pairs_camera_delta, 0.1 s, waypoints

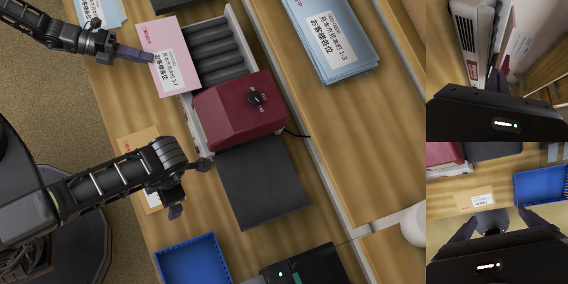R -114 113 1260, -10 32 94, 41 88 -25, 110. L -177 -230 1519, 97 24 6, 14 -33 -93, 3. Camera 2302, 10 -32 -94

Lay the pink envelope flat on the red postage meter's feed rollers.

R: position x=+0 y=+1 z=+0 rotation rx=+0.1 ry=+0.0 rz=+0.0 | L: position x=+50 y=-8 z=+8 rotation rx=-0.5 ry=-3.5 rz=-0.5 grip=-3
